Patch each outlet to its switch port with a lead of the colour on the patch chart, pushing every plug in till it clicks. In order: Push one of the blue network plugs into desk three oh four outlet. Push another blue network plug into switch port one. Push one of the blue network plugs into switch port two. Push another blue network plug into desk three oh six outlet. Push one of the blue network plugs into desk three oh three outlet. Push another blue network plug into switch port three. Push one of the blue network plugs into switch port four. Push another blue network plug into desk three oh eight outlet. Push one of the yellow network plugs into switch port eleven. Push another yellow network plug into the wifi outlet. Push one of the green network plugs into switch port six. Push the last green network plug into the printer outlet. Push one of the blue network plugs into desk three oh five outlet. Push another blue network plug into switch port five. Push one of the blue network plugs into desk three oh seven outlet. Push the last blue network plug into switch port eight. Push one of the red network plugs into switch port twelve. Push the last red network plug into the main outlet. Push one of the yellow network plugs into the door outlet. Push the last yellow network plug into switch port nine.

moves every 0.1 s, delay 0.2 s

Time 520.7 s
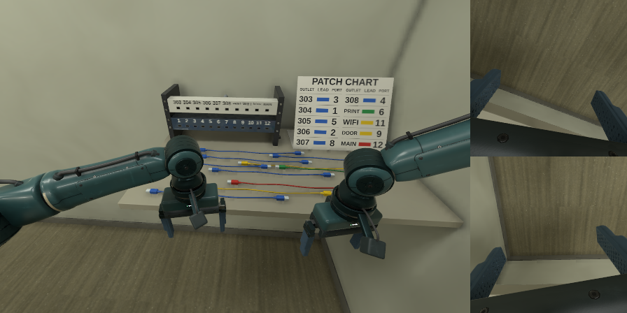C534 R551605311499600501401499486110e606504284 L477605321500600501401500486110e408558292 E492534

hold
L500500501
L501499503502501499500
L502498507504502498500
L503496512507504496500e496494499
L504494517510506494500e492488498
L505490522513508493500e490486497
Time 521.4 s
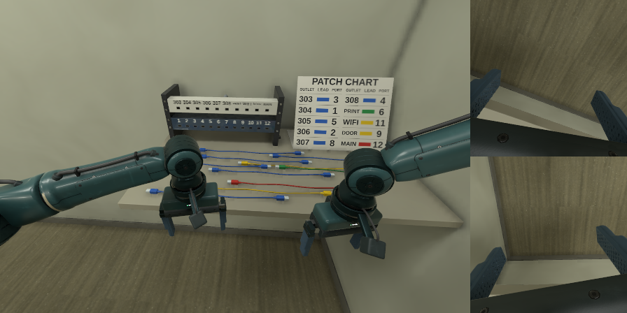C534 R551605311499600501401499486110e606504284 L477604323502600504401502488110e407558291 E492534

L507486526516510493500e491486497
L508482530519513493500e490485496
L509476533522515492500e489482495
L509470534525517492500e487480493
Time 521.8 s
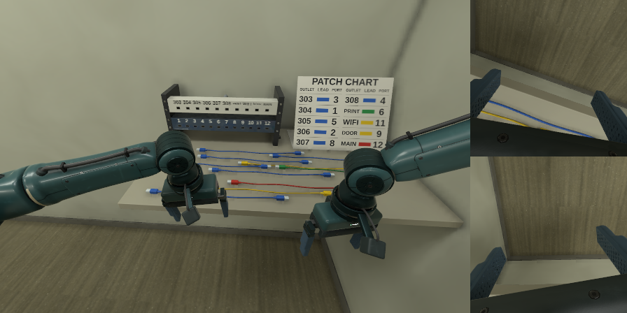C534 R551605311499600501401499486110e606504284 L480600333513596523401513502110e403551290 E492534

L509462533528520494500e485477492
L509455530531523496500e486474490
L510447527535525499500e485473488
L510439521539528503500e485467485
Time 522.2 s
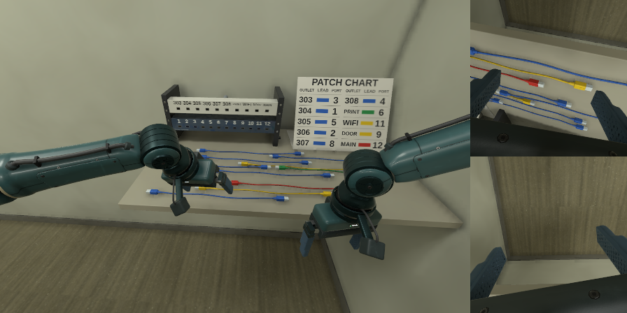C534 R551606311499600501401499486110e606505284 L484587347531580551407514534110e397542287 E492534

L509433513542530509500e487462483
L507434504543529514500e488459480
L505440497542527519500e491459479
L502449491539524522500e495460478
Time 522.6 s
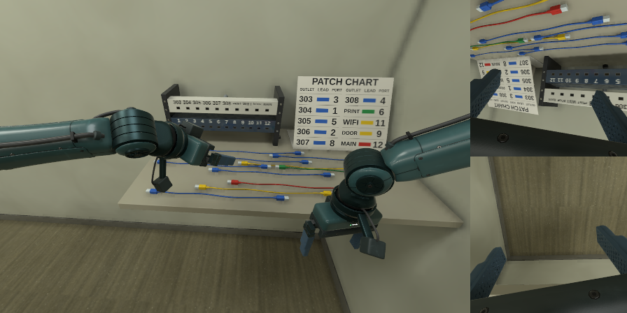C534 R551605311499600501401499486110e606504284 L487560354551549571430477567110e392527280 E492534

L500457488535520524500e496461476
L498464485533518525500e498463475
L496469484531516525500e499466473
L494474482528515524500e499469472
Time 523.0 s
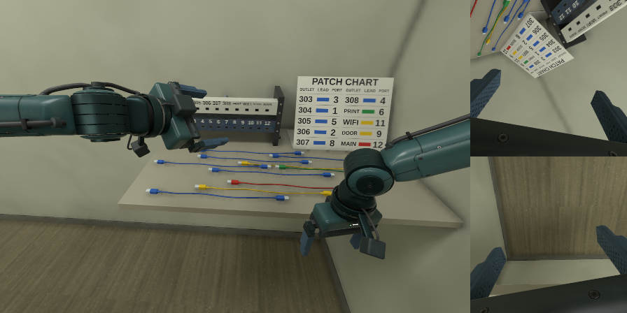C534 R551605311499600501401499486110e606504284 L488540350563528572469424557110e390510270 E492534

L493479482525514524500
L492483482523513523500
L491487483521512522500
L490490483518510520500
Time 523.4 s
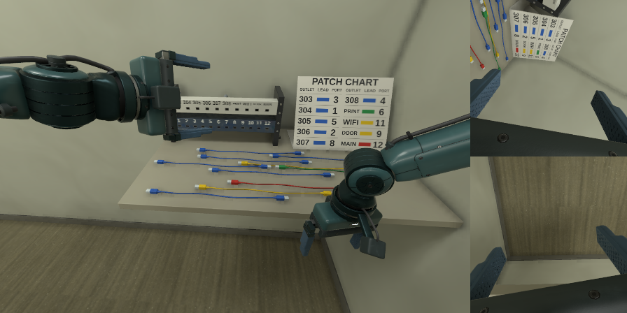C534 R551605311499600501401499486110e606504284 L486530343569524568510403524110e390499259 E492534

L490492485515508518500
L490495487513507516500
L491497489510506514500
L492498492508505511500
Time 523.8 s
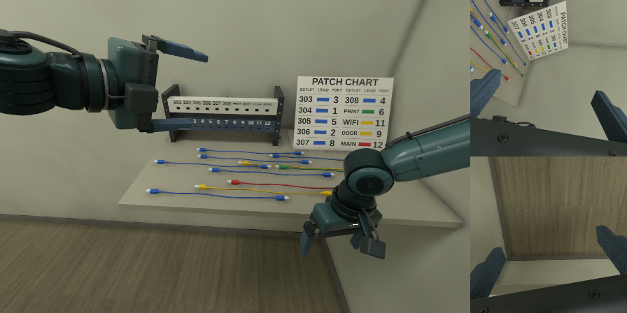C534 R551605311499600501401499486110e606504284 L482526336571527565538408496110e390493249 E492534

L495498494506504508500
L497499496504502505500
hold
L500500499500500501500
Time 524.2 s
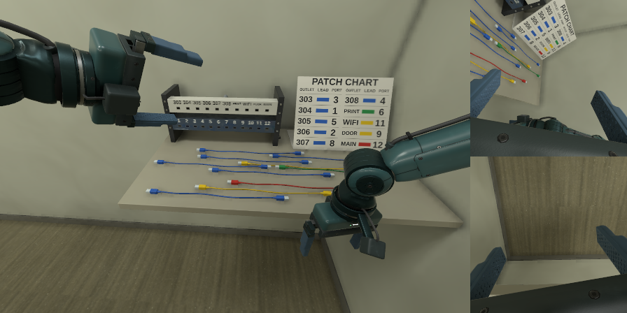C534 R551605311499600501401499486110e606504284 L479525332571530563551416483110e390491244 E492534

L500500500
hold
hold
R500499501
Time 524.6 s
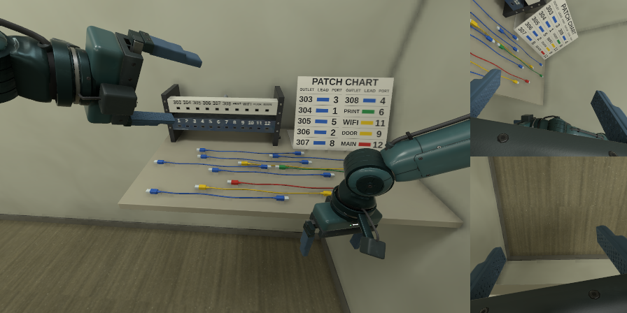C534 R551605311499600501401499486110e606504284 L478525332571531563552417482110e390490243 E492534

R500497507503498501500
R499492517509494502500e501495493
R498486528515489503500e501491489
R496477538520483503500e502488485
R495466546526479503500e504486480
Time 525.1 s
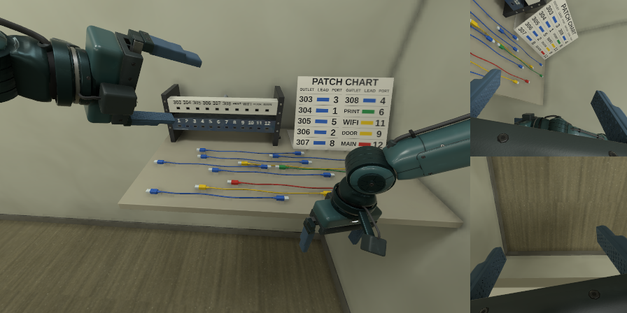C534 R551603315497600509402499480110e606502282 L478525332571531563552417483110e390490243 E492534

R494455550531475501500e505485475
R492444550534471499500e506485471
R490435546536468496500e506486468
R489428538538466493500e507487465
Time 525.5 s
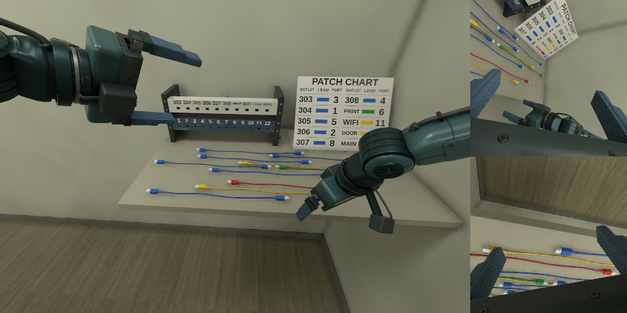C534 R549587334486589543413510451110e608497272 L478525332571531563552417482110e390490243 E492534

R488425526539466490500e507490464
R488424515538467487500e508494463
R488429504536470484500e508498465
R490437496534472482500e508501467
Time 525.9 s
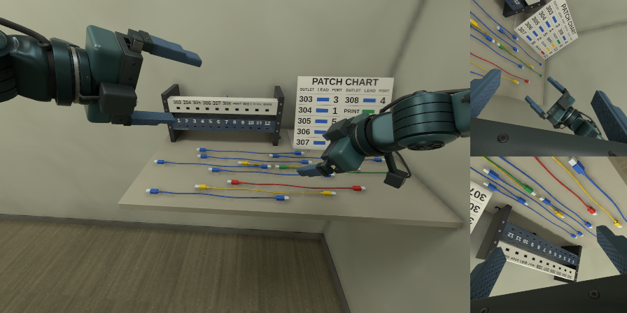C534 R544557348465559573447551433110e610492257 L478525332571531563552417482110e390490243 E492534

R491447490531475482500e508503470
R494457487527479484500
R495468487521484486500
R497477488516488489500
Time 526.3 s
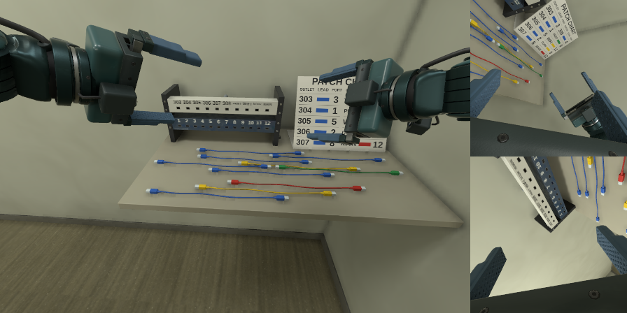C534 R540532346447534578489588454110e613492244 L478525332571531563552417482110e390490243 E492534

R498485492511492492500
R499493496506496496500
R500498499
hold
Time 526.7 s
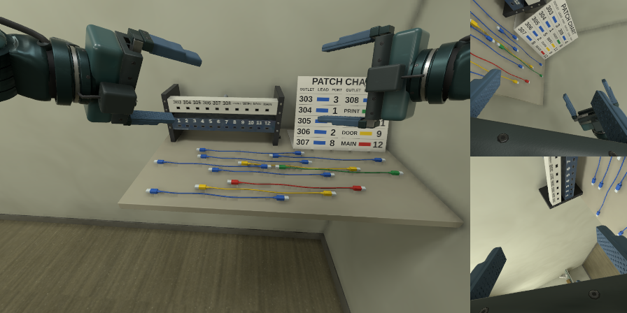C534 R539523341439526575509596473110e614493239 L478525332571531563552417482110e390490243 E492534

hold
hold
B505500500
B516500500
B529500500
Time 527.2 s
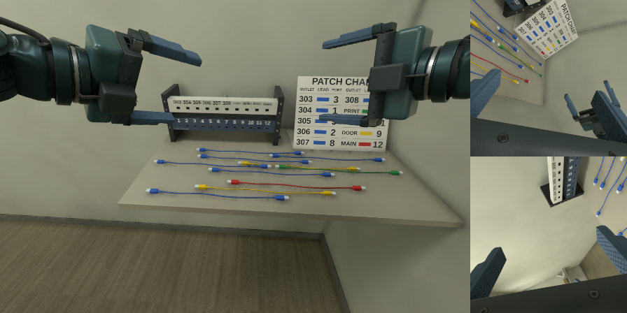C534 R539523341439526575509596474110e614493240 L478524332571531563552417482110e390490243 E492534

B541499500
B551499500
B559499501
B564499501
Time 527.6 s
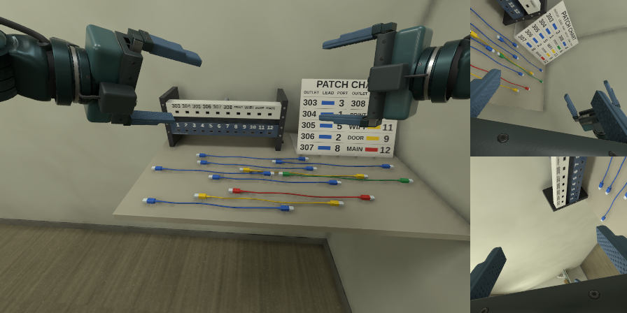C534 R539523341439526575509596474110e615493239 L478525332571531564552417482110e391490243 E492534

B567499500
B567499500
B565499500
B560499500
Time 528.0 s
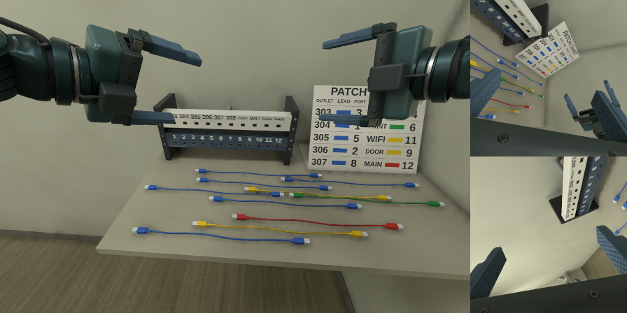C534 R539523341439526575509596474110e614493239 L478525332571531563552417483110e391490243 E492534

L500500499 B553499500
B543500501
B532500501
B520500500
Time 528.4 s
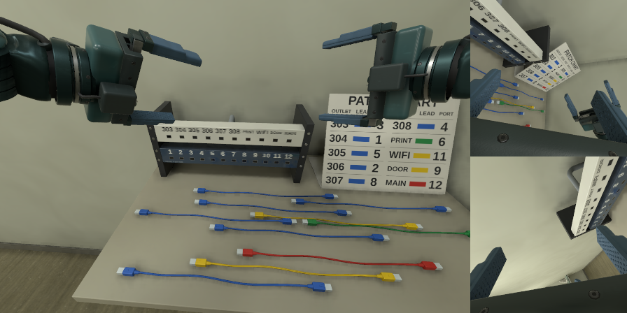C535 R539523341439526575509596474110e614493239 L478525332571531563552417483110e390490242 E492534

hold
hold
hold
hold
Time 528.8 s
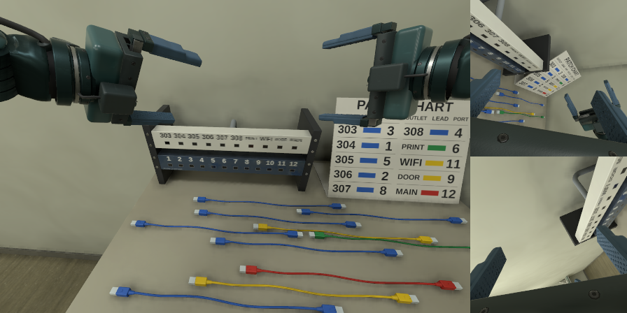C534 R539523341439526575509596474110e614493239 L478525332571531563552417483110e390490243 E492534

hold
hold
hold
hold
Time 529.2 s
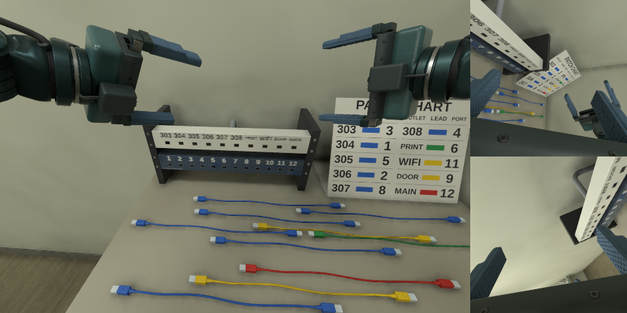C534 R539523341439526575509596474110e614493239 L478525332571531563552417483110e390490243 E492534

E492504
E476512
E461519
E461519
hold
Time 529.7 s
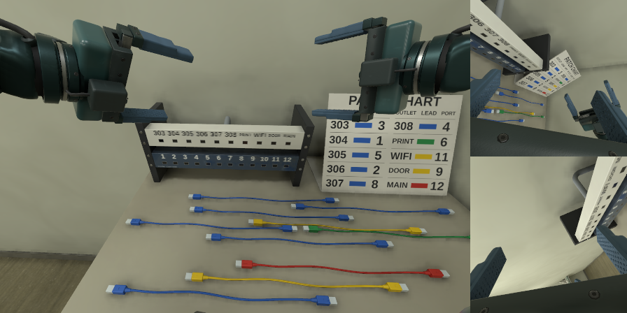C536 R531522344434526570511596475110e613492248 L471524330566531568553417486110e390489235 E488536

hold
hold
hold
hold
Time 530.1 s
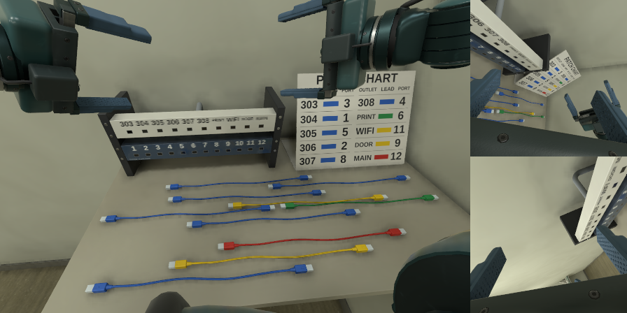C539 R520521347428526564513596476110e611491258 L461523328559531574554417491110e389488225 E483539

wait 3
L503501498501503502500
L508502496502507505500
L512504493503511509500
L516508490503515514500
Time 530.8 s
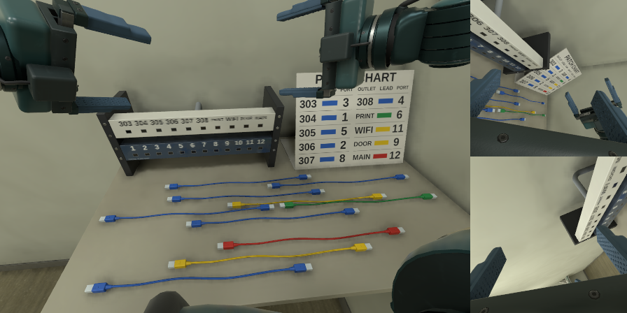C539 R520521347428526564513596476110e611491258 L463523327562532572557419488110e389488226 E483539

L519512486504520518500
L519516483505524521500e503500512
L515520480506527525500e502502514
L509524479506530528500e503502515
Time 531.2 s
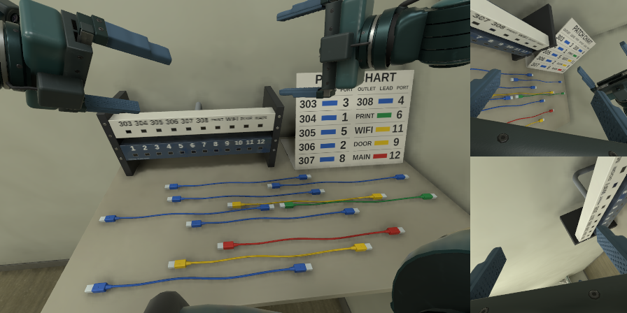C539 R520521347428526564513596476110e611491258 L470528321570545556569435466110e391487230 E483539

L502528478506532531500e505501516
L493531480505532534500e506501518
L482530483504532536500e506501519
L471527488503531537500e507502519
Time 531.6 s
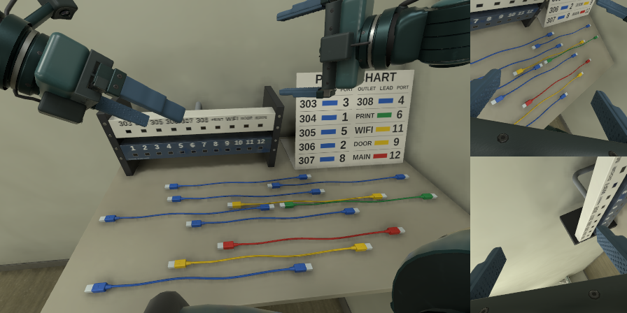C539 R520521347428526564513596476110e611491258 L472539313563571531567471431110e393488236 E483539

L462522493502530538500e507503519
L456516498501527538500e508503519
L450509501499523538500e508502517
L446502501497518538500e508501515
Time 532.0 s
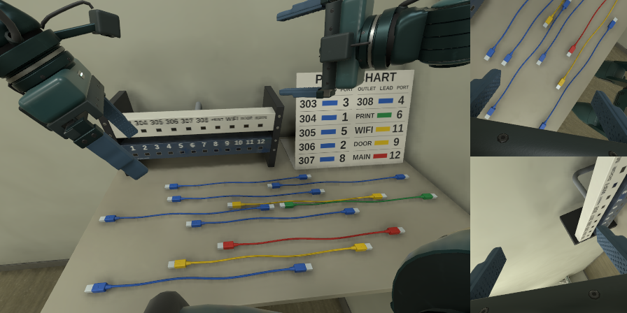C539 R520521347428526564513596476110e611491258 L457548309526596514538504408110e395489244 E483539

L444495499495514536500e507500511
L445489497493510534500e507499507
L448485493492506532500e507497504
L453482490492502529500e506496502
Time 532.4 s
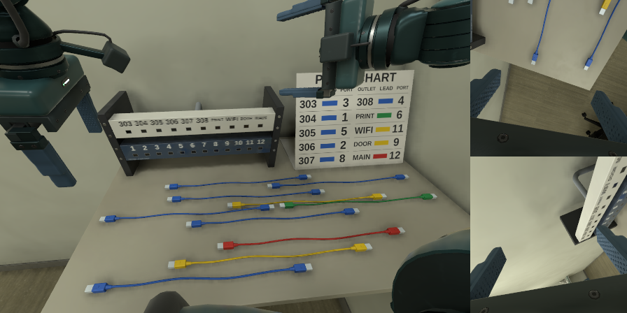C539 R520521347428526564513596476110e611491258 L434547309477597507513510401110e398489248 E483539

L460480489492500525500e505496501
L468481490493499520500e504496500
L476484491494499515500e504497499
L484488493496499511500e503497499
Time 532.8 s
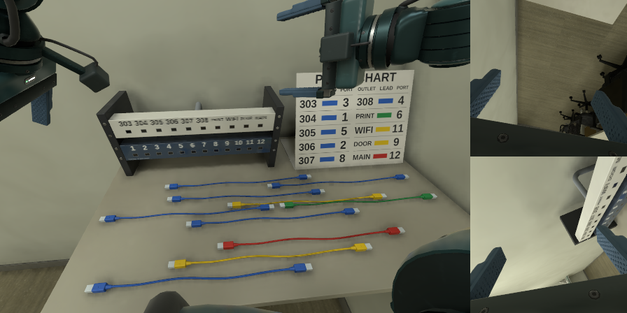C539 R520521347428526564513596476110e611491258 L417540305445583498508503400110e400488249 E483539

L491492496498499507500e502499500
hold
hold
hold
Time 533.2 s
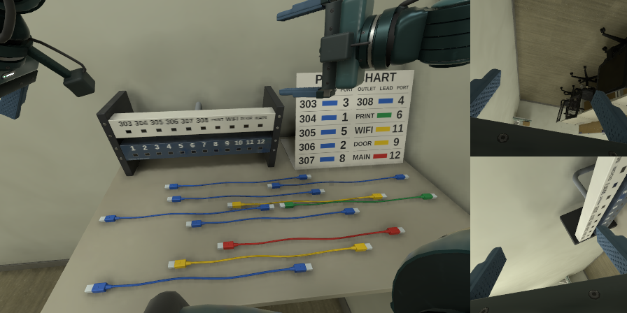C539 R520521347428526564513596476110e611491258 L413536303436577494509500400110e400487249 E483539

hold
R501499500
R503497500501499501500
R505494499502498502500 L500500499
R506492499503498503500
R507490498504497504500
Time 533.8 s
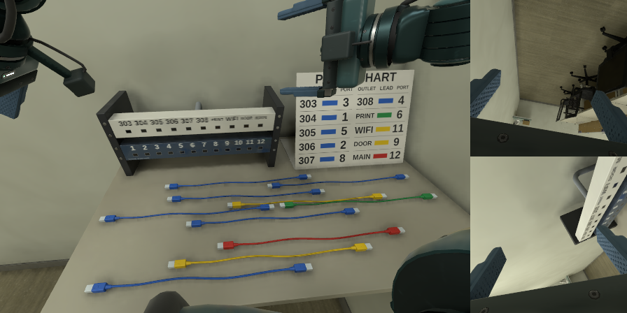C539 R521520347427525564512596477110e612492258 L413536303436577494510500400110e401487249 E483539

R509488497505496504500
R511488496505495504500
R511487495506494505500
R510487494507493506500
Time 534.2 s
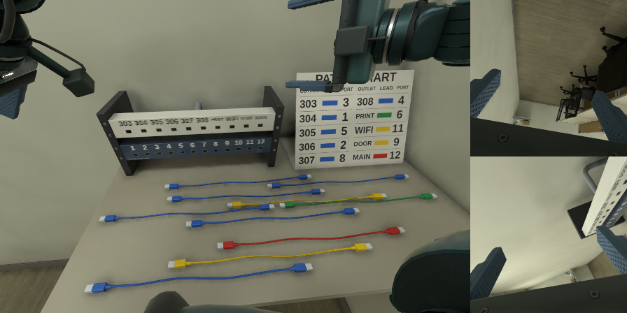C539 R524516346423517561508598483110e617498255 L413536303436577494510500400110e400487249 E483539

R509488492508492506500e517531501
R507490490508490506500e517533503
R505491488509489505500e515535505
R502493486510487505500e513536508
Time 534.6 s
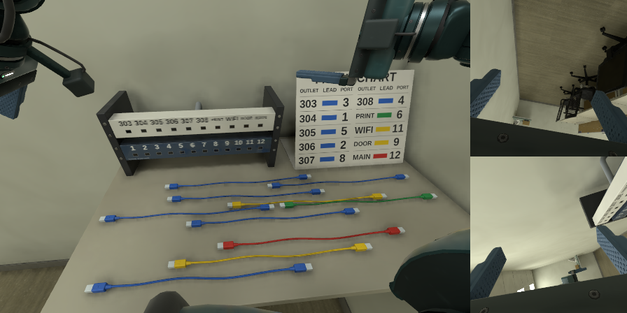C539 R529511343416504554501600494110e624511255 L413536303436577494510500400110e400487249 E483539

R498496483511485505500e510537513
R495498482511483504500e508538518
R490500479512482503500e504535522
R485503477513480502500e500533528
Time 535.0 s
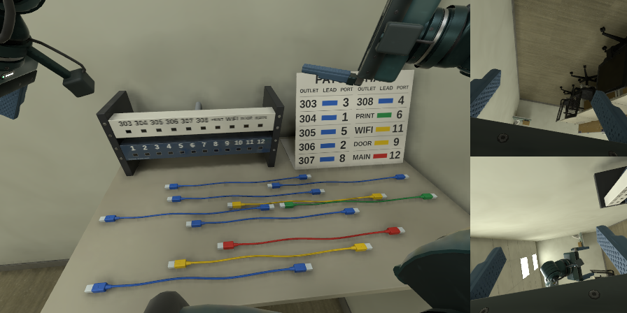C539 R530508336407491536494599508110e628526260 L413536303436577494510500400110e400487249 E483539

R481505474514479500500e498531531
R478508471515478498500e494526535
R475510469517476497500e489521538
R473514467518475495500e484515541 Le500500500
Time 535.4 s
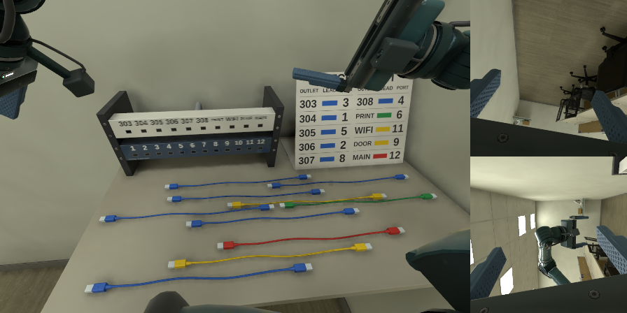C539 R523510326401486506488596525110e627538272 L413536303436577494510500400110e400487249 E483539

R472517466519475493500e481508542
R473520464520474490500e478499542 Le500499501
R475524465520474488500e475492540 Le500501500
R478527467521474486500e472484538
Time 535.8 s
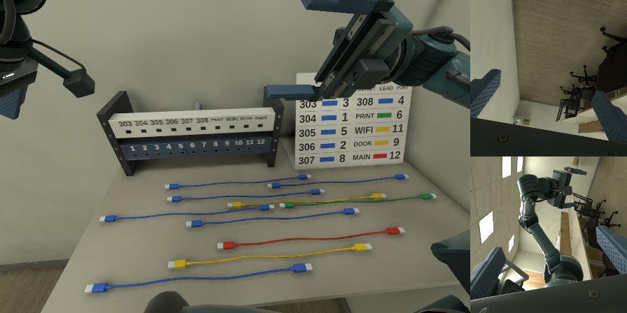C539 R512517313405497469483588544110e619543289 L413537303436577494510500400110e400488249 E483539

R483530470522475484500e471478534
R488532475523476482500e471472529
R493534481524478480500e468467525 L500500500
R499533488524479478500e469462519
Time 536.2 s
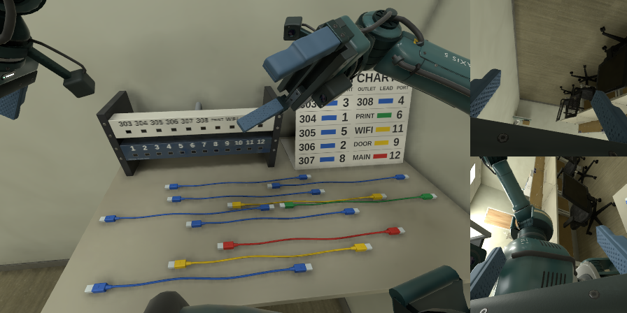C539 R504528299425530441480575563110e608534304 L413536303436577494510500400110e400487249 E483539

R505531495524481477500e469460513
R510528502523483476500e470458507
R514524508523485475500e471457502
R518518513523488474500e472457497
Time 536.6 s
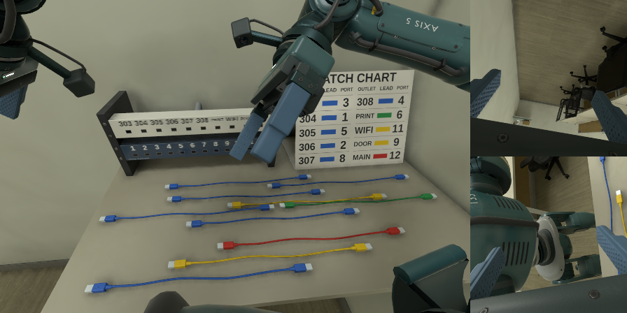C539 R504541295459569440480557580110e595517310 L413536303436577494510500400110e400487249 E483539

R520511518522490475500e474459492
R522504521520492476500e475462488
R523498521519494476500e477464486
R523493520518496477500e479467484
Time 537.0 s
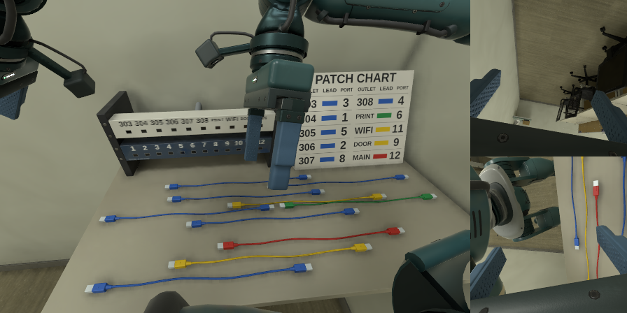C539 R511548301498593463482536591110e584501307 L413536303436577494510500400110e400488249 E483539

R522489519517498479500e481470482
R520486517515499482500e484474482
R518484515513500484500e486478483
R516484513512500485500e487481484
